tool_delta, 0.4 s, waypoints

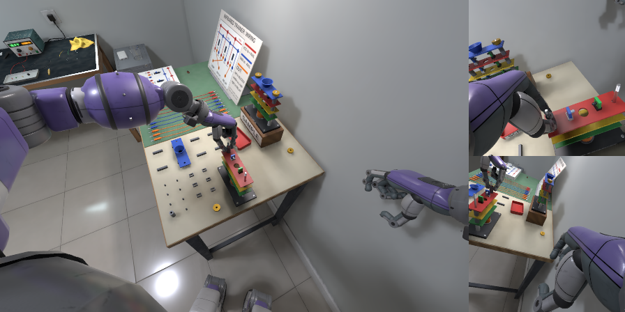R 320 403 153, -17 98 -2, -16 0 99, 30, tips 16 16 107, 16 78 108, 6 44 74, -10 40 66. L -20 459 364, 14 96 -26, -87 -1 -49, 3, tips 15 -33 125, 16 -58 126, 7 -45 63, -10 -43 55. Base. Camera 605, 0 82 58, 100 0 0

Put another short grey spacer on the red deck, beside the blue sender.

R500500500500500500501t499500500i500500500m500500500r500500500 L491505474500501501506t500506500i499493499m500501501r500500502 B500500500
